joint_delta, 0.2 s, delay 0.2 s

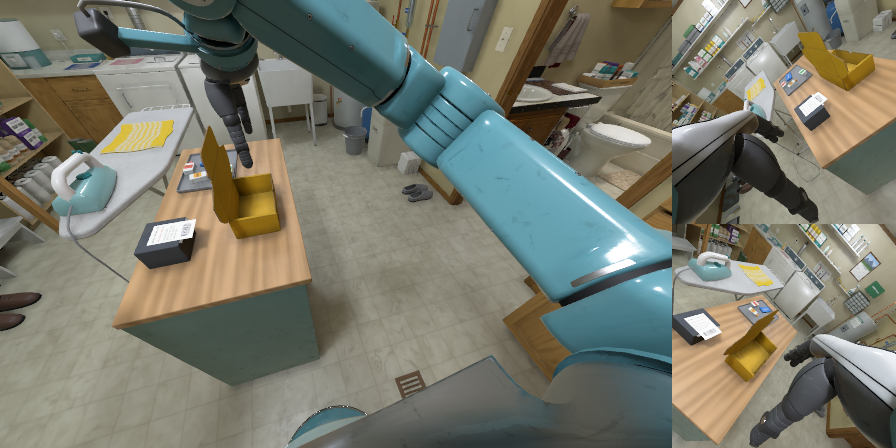R joints 101 8 -60 91 57 -112 68, 502 -6 389, 0 0 -100, 100 0 0, 96, tips 15 -12 123, 21 106 124, 4 106 125. L joints 23 75 10 127 73 -90 34, 409 387 286, 0 0 -100, -100 0 0, 96, tips 15 12 123, 21 -106 124, 4 -106 125. Torso joints 349. Base. Head -20 46. Camera 129 -27 556, 65 -24 -72, -34 -94 0

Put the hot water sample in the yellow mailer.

R499500500499499502499500 L506503492498500501501500 B538378616
